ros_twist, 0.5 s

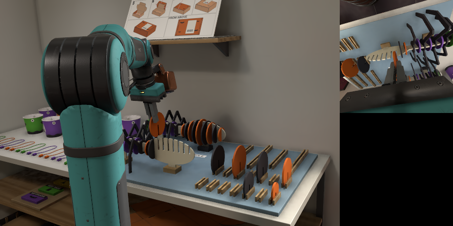R 568 271 195, 25 0 -97, -3 100 0, 4. Camera -346 -433 475, 80 56 -22, 56 -83 -6

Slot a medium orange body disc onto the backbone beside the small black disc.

twist: {linear: {x: 0.000, y: -0.001, z: -0.071}, angular: {x: 0.00, y: 0.00, z: 0.00}}
gripper: {position: 0.000}
